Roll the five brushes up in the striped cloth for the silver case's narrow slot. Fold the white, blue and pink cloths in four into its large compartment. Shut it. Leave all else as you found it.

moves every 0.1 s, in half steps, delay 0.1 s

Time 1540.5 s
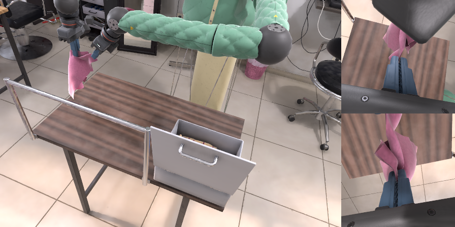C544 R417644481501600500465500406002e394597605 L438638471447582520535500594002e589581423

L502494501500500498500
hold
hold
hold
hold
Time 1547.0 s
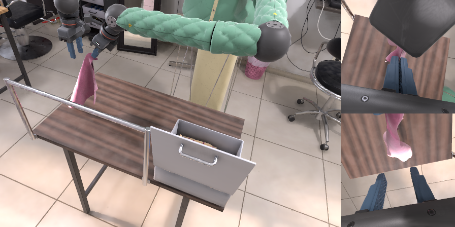C544 R418644481501600500465500406039e394597605 L438637471449584519535500594002e587580423

hold
hold
hold
hold
hold
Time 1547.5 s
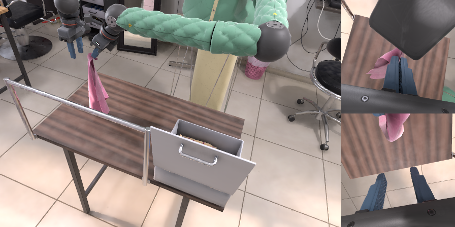C544 R418644481501600500465500406039e394597605 L438637471449584519535500594002e587580423

hold
hold
hold
hold
hold
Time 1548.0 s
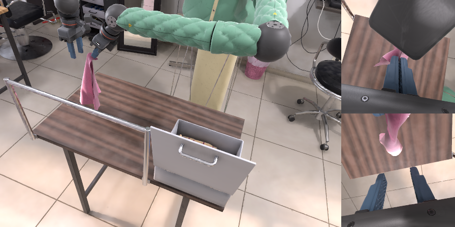C544 R418644481501600500465500406039e394597605 L438637471449584519535500594002e587580423

hold
hold
hold
hold
hold
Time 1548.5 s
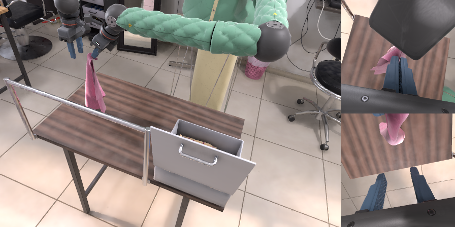C544 R418644481501600500465500406039e394597605 L438637471449584519535500594002e587580423

hold
hold
hold
hold
hold
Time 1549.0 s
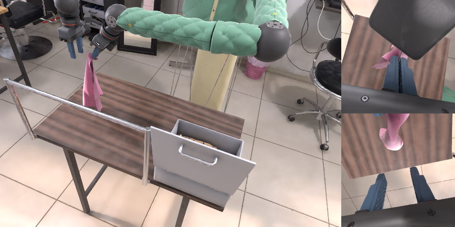C544 R418644481501600500465500406039e394597605 L438637471449584519535500594002e587580423

hold
hold
hold
hold
hold
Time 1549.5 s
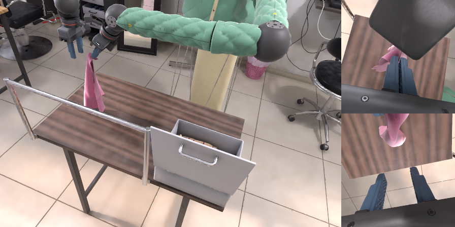C544 R418644481501600500465500406039e394597605 L438637471449584519535500594002e587580423

hold
hold
hold
hold
hold
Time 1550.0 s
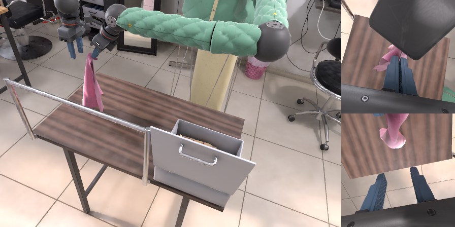C544 R418644481501600500465500406039e394597605 L438637471449584519535500594002e587580423

hold
hold
hold
hold
hold
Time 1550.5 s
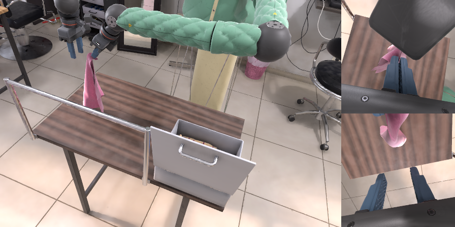C544 R418644481501600500465500406039e394597605 L438637471449584519535500594002e587580423

hold
hold
hold
hold
hold
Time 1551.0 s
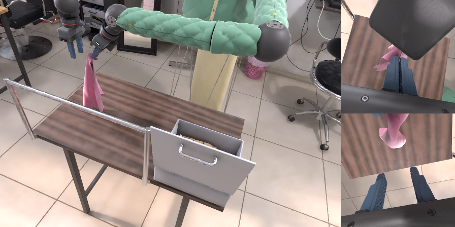C544 R418644481501600500465500406039e394597605 L438637471449584519535500594002e587580423

hold
hold
hold
hold
hold
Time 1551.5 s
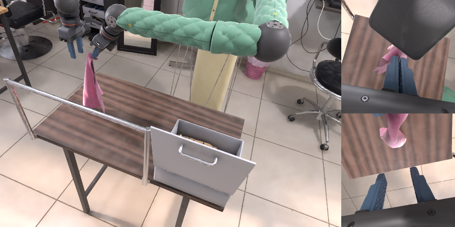C544 R418644481501600500465500406039e394597605 L438637471449584519535500594002e587580423

hold
hold
hold
hold
hold
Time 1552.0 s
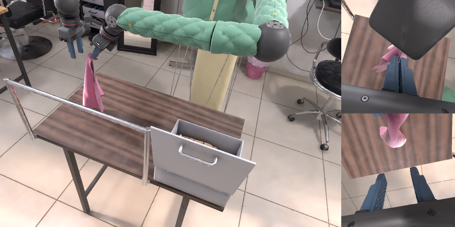C544 R418644481501600500465500406039e394597605 L438637471449584519535500594002e587580423

hold
hold
hold
hold
R493496504497500497500 L504492499500500498500
R482494509496500491500 L504486499499500496500
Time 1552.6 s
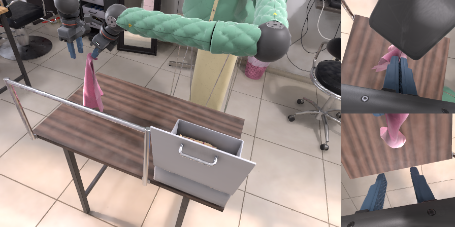C544 R418644481501600500465500406039e394597605 L438637471449584519535500594002e587580423

R469492514494500485500 L504482501497500495500
R461492518494500483500 L505480503496500491500
R457494519491500480500e498508525 L506474500495500489500
R457494519490500478500 L506470499497500488500
R463494516490500476500 L506472499497500488500e473478509
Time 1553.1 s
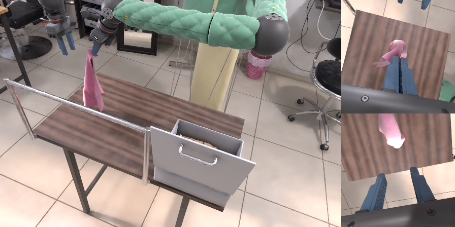C544 R409643484514599494465500406039e393598614 L439633471455588517535500594002e585575424

R470496512490500476500 L506472499495500487500e468472512
R474498511490500476500 L506470499495502487500
R476504510491500473500 L506472500495500487500
R476502510491500473500 L504466499495500489500
R478508510489500474500 L506468500495500487500
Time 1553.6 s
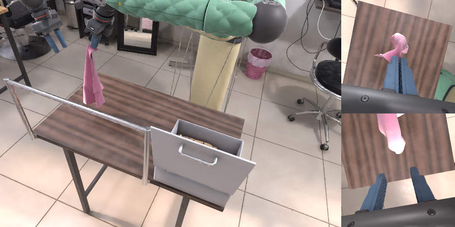C544 R399644488539591485465500406039e393602621 L439625470466593513535500594002e580566426

R481512507490500476500 L504470501495500487500
R483514506490500476500 L502470501495500487500
R485516506490500476500 L502470500495500487500
R486518503490500478500 L500470502495500489500
R492520502492500477500 L500472502495500489500e464478520
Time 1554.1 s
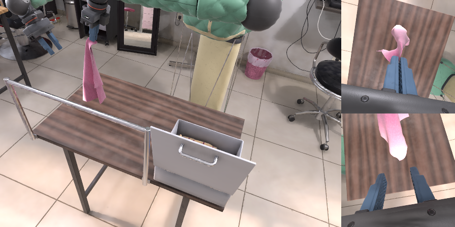C544 R394647490557579478465499406039e394609625 L439619470477597509535500594002e574559429

R496520501493500479500 L500474502496500491500
R500516500494502483500e507524478 L501476504498500490500
R502512500495502487500 L502480501498500492500
R502508500496500491500 L502484500497500495500
R504506499496500493500 L502488501
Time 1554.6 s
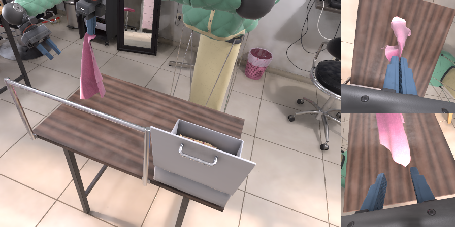C544 R392653490570566473464500407039e395614625 L438613471486599506535500594002e569552433

L502492501500500498500
R504500501500500498500
R502496501
hold
hold
